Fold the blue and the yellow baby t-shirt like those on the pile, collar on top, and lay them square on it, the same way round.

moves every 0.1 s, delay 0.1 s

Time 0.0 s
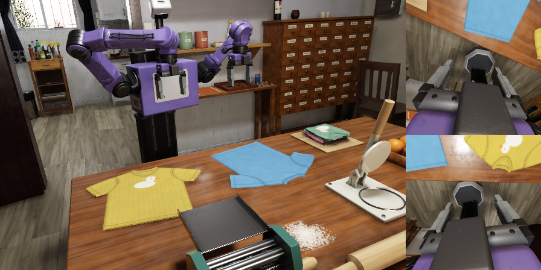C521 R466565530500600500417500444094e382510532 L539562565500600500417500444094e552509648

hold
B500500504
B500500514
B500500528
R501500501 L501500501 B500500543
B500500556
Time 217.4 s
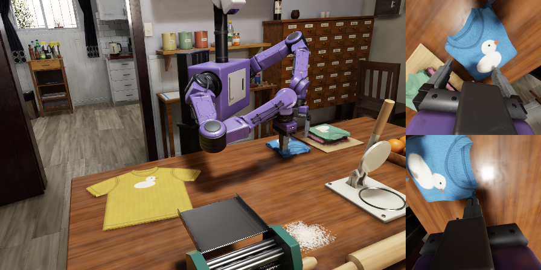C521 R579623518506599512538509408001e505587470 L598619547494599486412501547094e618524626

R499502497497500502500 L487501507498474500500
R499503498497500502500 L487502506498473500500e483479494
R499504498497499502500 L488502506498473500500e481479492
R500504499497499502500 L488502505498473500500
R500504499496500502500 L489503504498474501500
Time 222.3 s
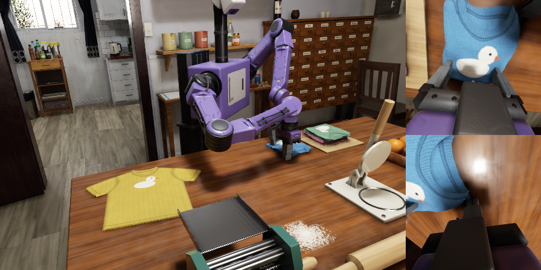C521 R581633513499600500538500408001e510587471 L587631551508598481408500462093e595508608

R503487497503494501540
R506482496505489501540
R507481495507485500539
R509484495507480500500
R510487496507477499500
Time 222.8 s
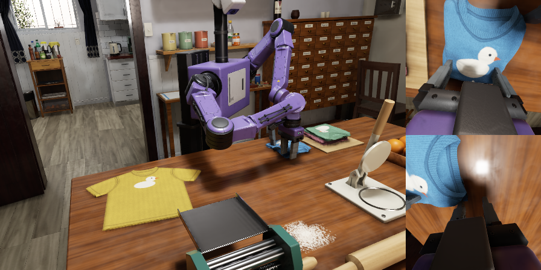C521 R582628512498600504548505413056e510584470 L587631551508598481408500462093e595508608

R512489497507475499500
R512491498507474499500
R513492499507474499500
R513494499507474499500
R513495500507474499500e512497503
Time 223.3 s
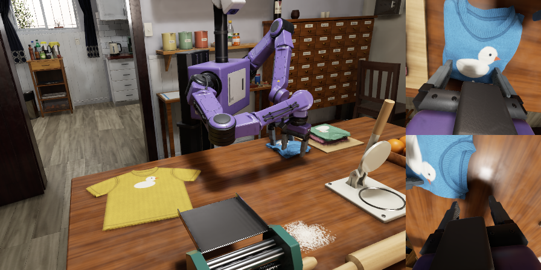C521 R587624511496599513574511433070e513581470 L587631551508598481408500462093e595508608

R513496501507474499500
R513497502508474499500
R513498503508474499500
R513499503507474498500
R512500503507474496500
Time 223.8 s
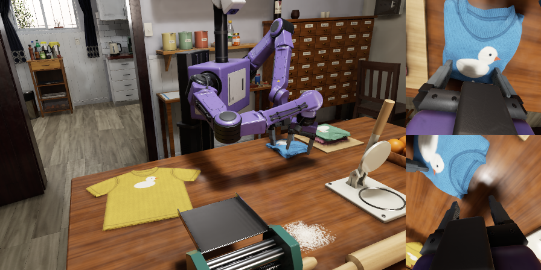C521 R591623511492598521592515463070e517580471 L587631551508598481408500462093e595508608

R512500503507475495500
R511500503508475495500
R511501504508475495500
R511501504508475495500
R512501505508475494500
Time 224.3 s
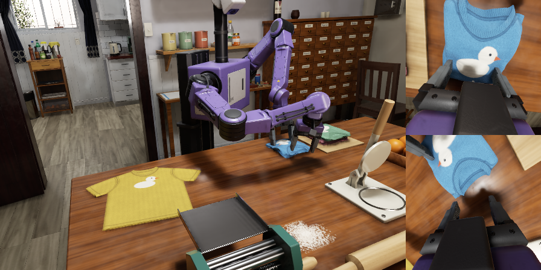C521 R596623512490596527599512497070e522578472 L587631551508598481408500462093e595508608

R512502505508475494500
R511503505508476494500
R510503505507478495500
R508502505506482496500
R506502504504486497500
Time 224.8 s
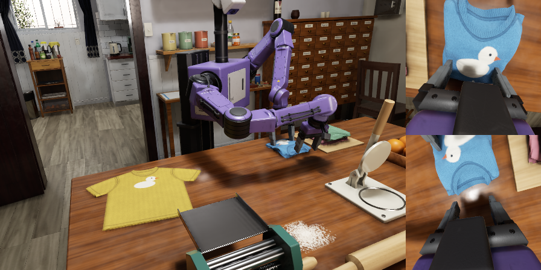C521 R600623514487594533596504526070e526577474 L587631551508598481408500462093e595508608

R504502503503491498500
hold
hold
hold
hold
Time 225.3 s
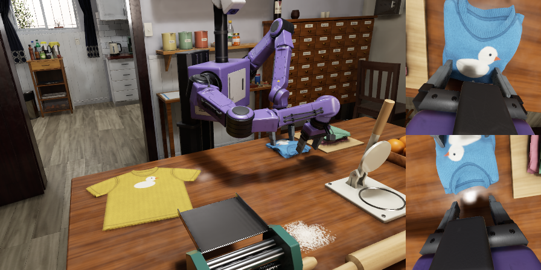C521 R601624515486593535592500539070e528577475 L587631551508598481408500462093e595508608

R501497498498502500500 L499502503
R503494496495505501500 L498502506501500500500
R505489493491508502500 L496502510502500501500
R507484492488511503500 L494502514503500501500
R508481490485514503500 L493502518504500502500
R509479489483516503500 L492502520504500502500
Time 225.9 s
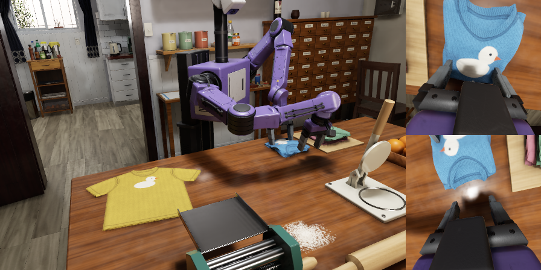C521 R603621513486595528595505531070e529574475 L586631553507598483408500462094e595507608

R509478488482517503500 L491502521505500502500
R509477487483518503500 L491502521505500502500
R509477487487519499500 L491502521505500502500e506500507
R508477487491520494500e496495496 L491502521505500502500e506500507
R506478487494520489500 L491502521505500502500
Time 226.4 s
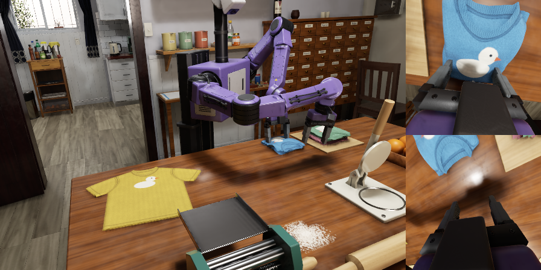C521 R606614509487598511599512509070e534567476 L583631560505599488408500462094e595506611

R505479486496520487500 L491502520505500502500
R503481487496519486500 L492502518504500502500
R502482488497518487500 L493502517504500502500
R502486490497515489500 L494502515
R501488492498512492500 L495502512
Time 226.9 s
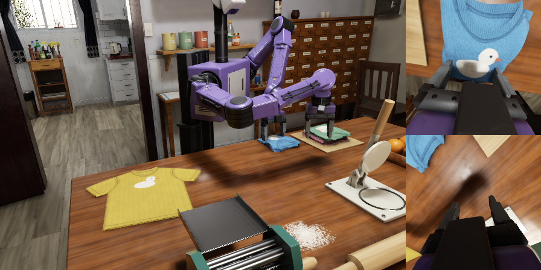C521 R607605503506600505598495481070e528568473 L580631567503600493408500462094e597506613

hold
hold
R500499499500502499500
hold
L500502501501500500500
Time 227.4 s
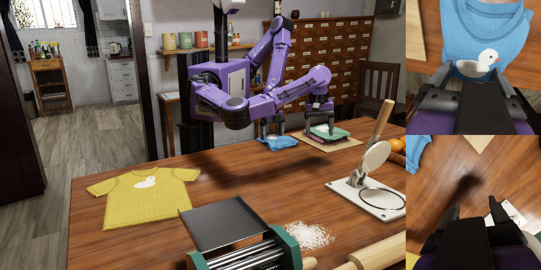C521 R607603502512599503596490473070e525568471 L579631570502600494408500461094e596505614

hold
hold
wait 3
R501498498499501498500 L500496501
R501496495499504495500 L500490502
R501494491498507491500 L501481501501500501500
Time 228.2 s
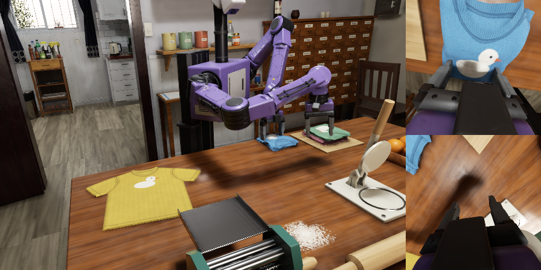C521 R607603501512599503595489472070e525568471 L579631570503600495408500462094e596505614

R501493488497510489500 L502474501
R501492486497511487500 L505469499500498500500
R501493486497512487500 L509467499499495499500e501491532
R500493486498511487500 L518467496499492497500e500491530
R500494487498510487500 L527467493499490497500
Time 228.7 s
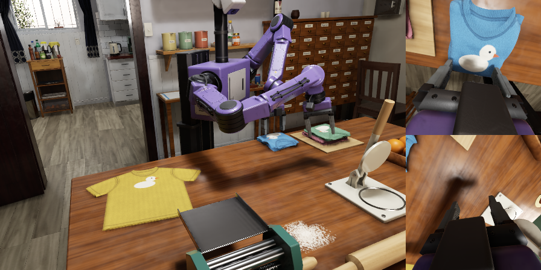C521 R608601498524597498590477464070e519570469 L580623570502600495408500461094e598503623

R500495488499510488500 L539469488499488496500
R500496490499509489500 L549472485498488496500
R500496492499509489500 L555476483498488496500
R499497494499508490500 L557479483498489496500e509505509
R499498496499507492500 L552484485499491497500
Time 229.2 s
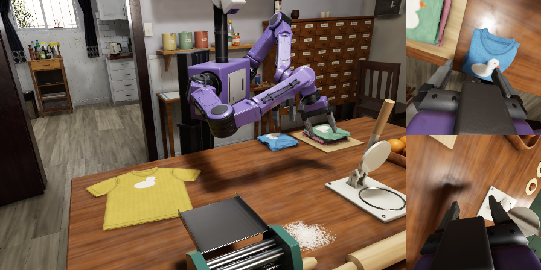C521 R608598493539592491579461452070e512573468 L594611565508600494415503447094e599501632

R499499497499505494500 L544488487499493497500
R500499498499503496500 L529493492
L516496495
hold
hold
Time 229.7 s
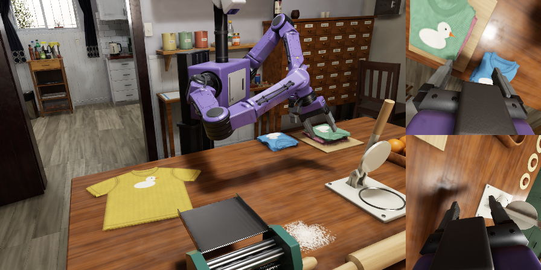C521 R608598492546588487572454448070e509575467 L610606560511599493420505440094e602503633

hold
hold
B500500496
B500500488
B500500478
R499500499 L499500499 B500500469
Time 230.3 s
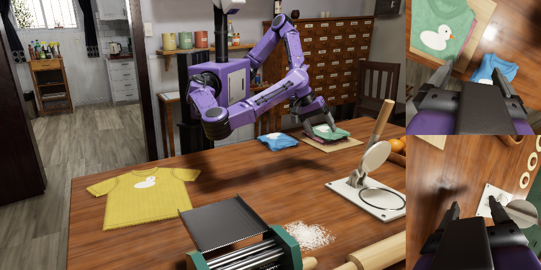C521 R606598491546588486571454447070e507575467 L610606559511599493420505441094e602503632

B500500460
B500500452
R499500500 B500500445
B501500438
R498500500 B501500432
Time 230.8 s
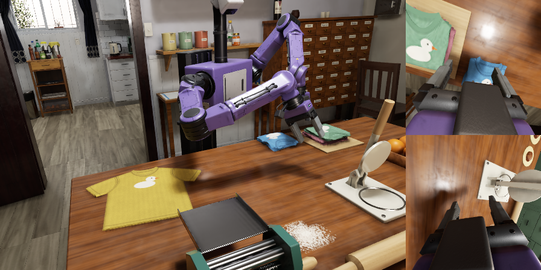C521 R592598479544588480564454438070e488575469 L604606547510599491413505451094e606503618

L500500499 B501500426
L499500499 B500500421
B501500417
R499500500 B501500414
B501500413
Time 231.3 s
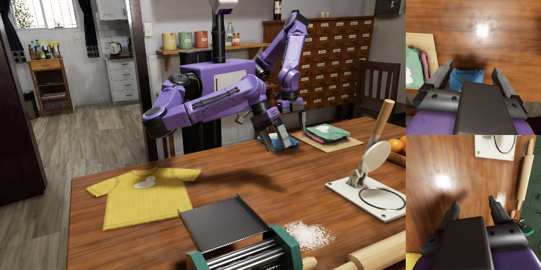C521 R555598462537588469544454423070e455575479 L585606523508599489403505478094e607503592

B501500411
B501500411
B501500412
B501500414
B501501417
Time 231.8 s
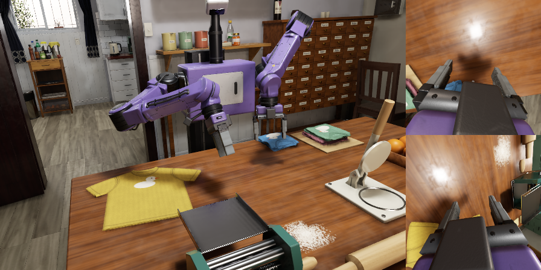C521 R510598454525588459518454413070e421575502 L558606503504599487400505508094e601503563

B501501421
B501501426
B501501432
L501500500 B501501437
R501499500 B501501444
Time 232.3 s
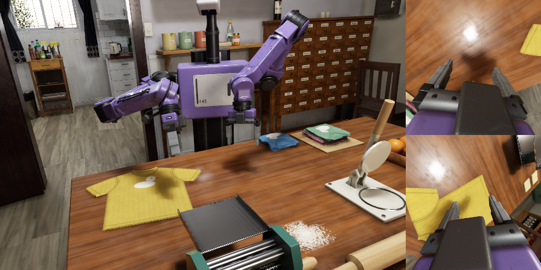C521 R475598459515588454496454411070e398575530 L533606494501599487406505533094e588503540

B501501452
L501500500 B501501460
R501500500 B501501469
B501501478
R502500499 L501500500 B500501487
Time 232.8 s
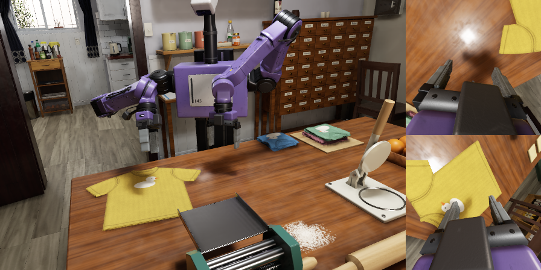C521 R450598468506588452480454413070e388575549 L514606492498599487413505550094e577503528

L502500500 B499501495
B493501500
B484501502
B472501504
B462500510
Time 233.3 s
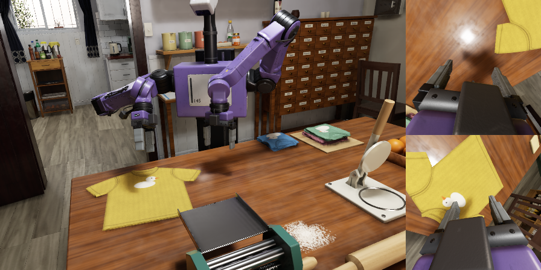C521 R445598472504588453477455414070e387575556 L511606494497599487415505553094e575503528

B452500513
B444499512
B437499511
B432498510
B429498508
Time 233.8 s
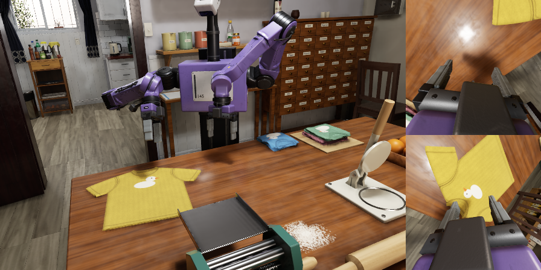C521 R450598496504588452477454414070e392575580 L515606518498599487415505553094e580503552

L500499501 B427498506
B426498504
B427498503
B430498502
B435498501
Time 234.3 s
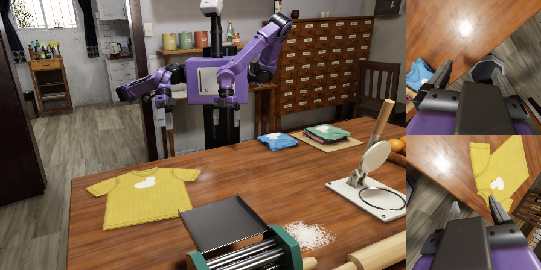C521 R458598532505588452478454414070e398575615 L522606555498599487415505552094e587503589

B441498500
B448498498
B456498497
B466498496
B477498496
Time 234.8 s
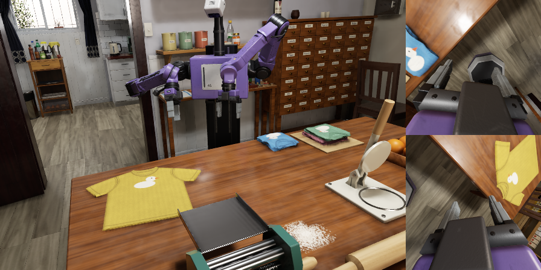C521 R463598560505588452479454414070e403575642 L528606584498599486414505551094e592503619

B487498496
B496498500
B500498510
B501498525
R502500500 B500498541
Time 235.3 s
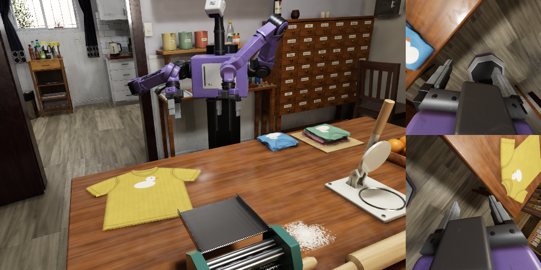C521 R464598567505588452478454414070e404575649 L528606590498599487414505551094e592503625

B500498553
R503499500 L502500501 B500498562
L501500500500499500500 B500498570
L501500500 B500498576
R501500500 B500498581
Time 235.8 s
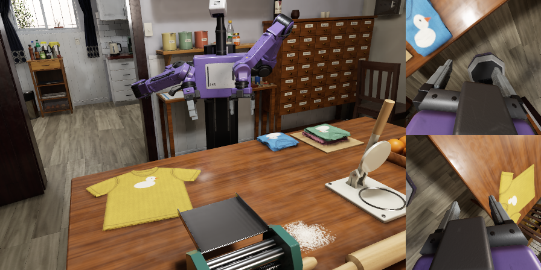C521 R489598557514588454495454411070e415575627 L548606592500599487406505535094e605503638

B500498582
L501500501 B501498582
B501498580
R500500500 B501498576
B501498570
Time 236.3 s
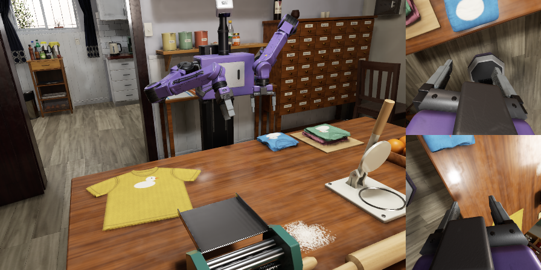C521 R530598553526588460520454413070e440575598 L577606603504599487400505506094e618503663

B502498560
R499500500 L499499500 B502498551
B501498539
B501498527
R498499500 L499500500 B501498512
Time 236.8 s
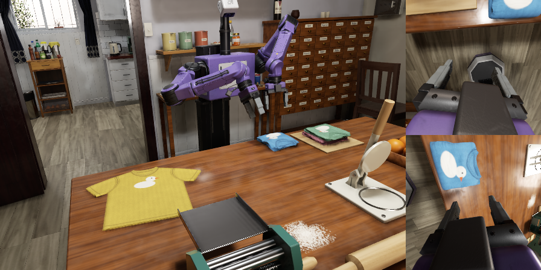C521 R558598556533588465536454419070e461575583 L594606614507599488401505487094e623503682

L498500499500501500500
R498500499
L499500499
hold
hold
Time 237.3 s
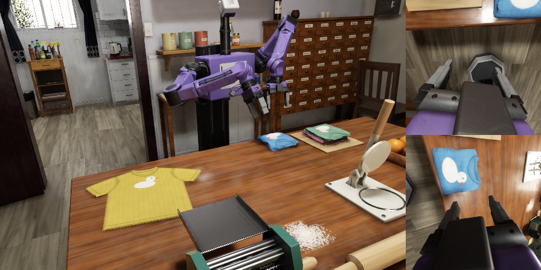C521 R562598557534588467539454420070e464575581 L596606616507599488401505484094e623503684

R500501505497501499524 L501499497 B500500500
R501503511494502498500 L502499494500499500500
R501506520489503496500 L503499487499498501500
R501509528485504494500 L504499482499497501500
R501513535481506493500 L506499474499496502500
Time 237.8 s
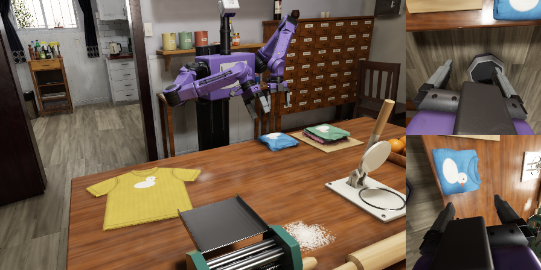C521 R563599559535585462537450422094e463575582 L597606615507599488401505484094e623503683

R500516539478506492500 L507499467499496502500
R500520542477505491500 L510500458499496502500
R500522544476503490500 L511501451499495501500e499520470
R498524544476501489500 L511503445499495501500
R496526543476500489500 L508505442499495500500
